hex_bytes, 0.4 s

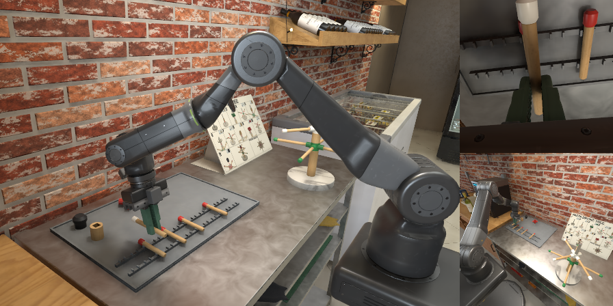R -174 494 740, 20 97 -13, 61 -2 79, 11. Base. Camera 577, 2 35 94, 100 -5 0

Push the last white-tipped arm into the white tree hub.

815D3C724794706942FFF800800800
